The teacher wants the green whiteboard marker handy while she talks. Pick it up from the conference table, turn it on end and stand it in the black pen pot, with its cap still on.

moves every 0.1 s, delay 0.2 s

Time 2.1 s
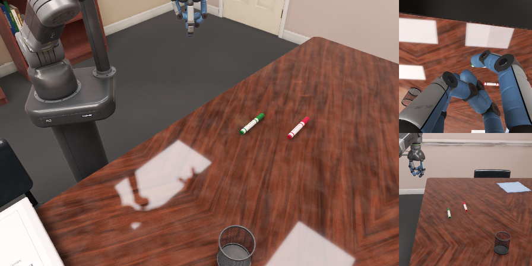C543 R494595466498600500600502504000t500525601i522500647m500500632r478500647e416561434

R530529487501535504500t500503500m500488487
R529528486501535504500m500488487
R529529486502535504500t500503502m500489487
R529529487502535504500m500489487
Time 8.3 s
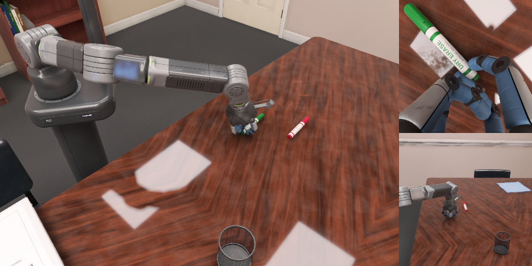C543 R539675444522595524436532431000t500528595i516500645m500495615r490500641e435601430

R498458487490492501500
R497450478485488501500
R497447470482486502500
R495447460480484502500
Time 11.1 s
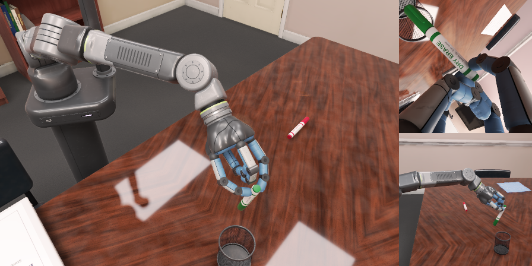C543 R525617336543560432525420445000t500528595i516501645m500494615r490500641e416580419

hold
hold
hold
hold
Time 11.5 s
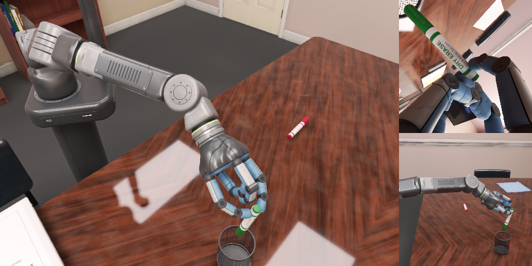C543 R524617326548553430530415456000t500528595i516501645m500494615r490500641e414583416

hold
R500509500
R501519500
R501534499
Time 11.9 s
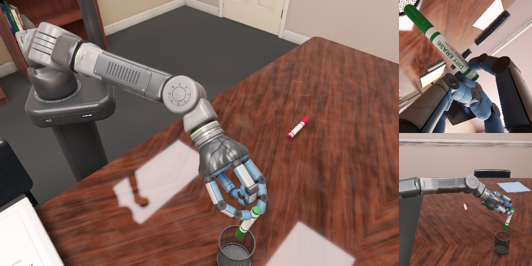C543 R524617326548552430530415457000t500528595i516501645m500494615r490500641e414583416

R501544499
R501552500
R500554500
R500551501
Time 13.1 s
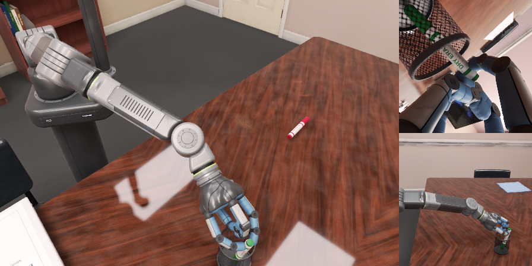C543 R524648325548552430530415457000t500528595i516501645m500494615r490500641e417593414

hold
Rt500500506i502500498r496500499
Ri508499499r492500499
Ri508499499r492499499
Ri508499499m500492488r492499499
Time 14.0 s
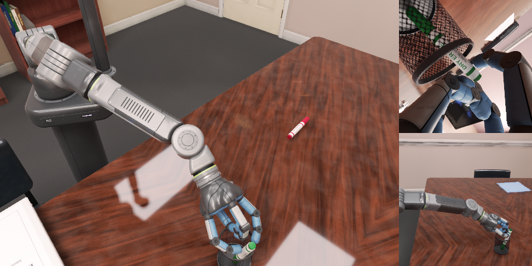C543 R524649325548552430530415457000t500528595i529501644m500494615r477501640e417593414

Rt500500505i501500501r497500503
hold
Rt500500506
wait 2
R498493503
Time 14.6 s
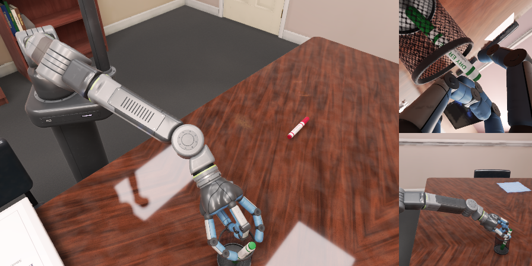C543 R524649325548552430530415457000t500528595i534500646m500494614r466500646e417593414

R495485507
R491472513t500500504
R488462517
R485455520
R485453521t500500505
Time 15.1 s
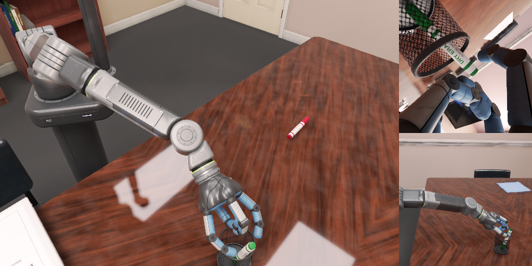C543 R522644328549552430530415457000t500528595i534500646m500494615r466500646e413586414

R486457520
R488465517t500500506
R492476511
hold
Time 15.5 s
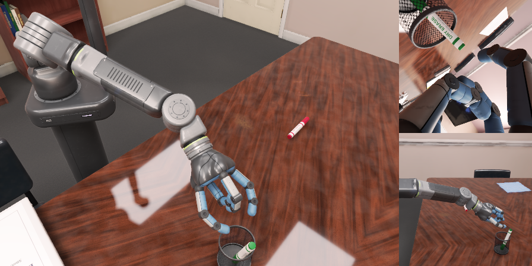C543 R518631334549552430530415457000t500528595i534500646m500494615r466500646e407574416

R498495503
hold
Rt500500504
hold
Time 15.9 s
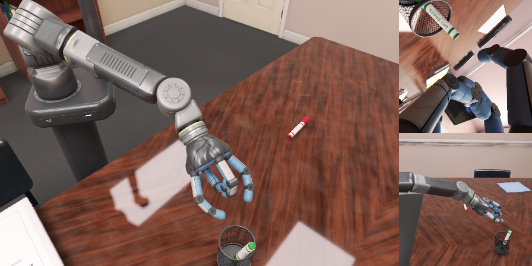C543 R517626336548552430530415457000t500528595i534500646m500494615r466500646e406571417

hold
Rt500500505
hold
Rt500500506
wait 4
Rt500500504
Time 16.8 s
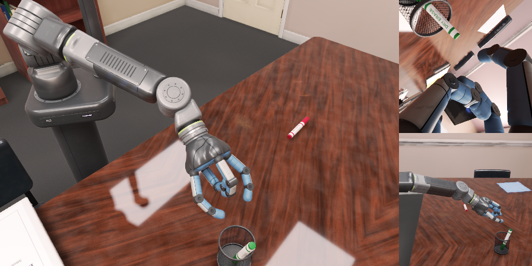C543 R517626336548552430530415457000t500528595i534500646m500494615r466500646e406571417

hold
hold
Rt500500505
hold
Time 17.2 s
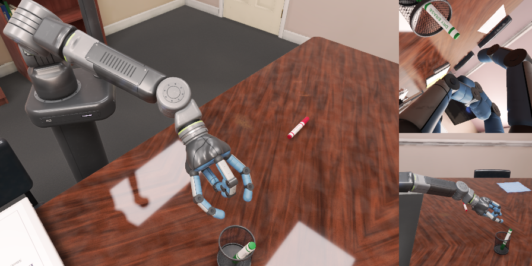C543 R517626336548552430530415457000t500528595i534500646m500494615r466500646e406571417

Rt500500506
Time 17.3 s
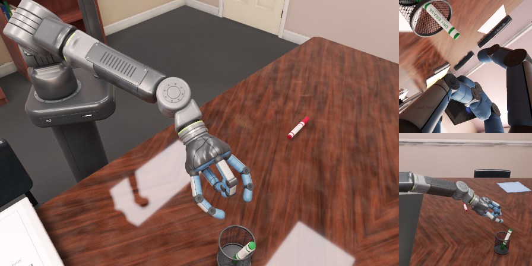C543 R517626336548552430530415457000t500528595i534500646m500494615r466500646e406571417

hold
hold
hold
hold
Rt500500504
hold
hold
Rt500500505
hold
Rt500500506
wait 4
Rt500500504
done
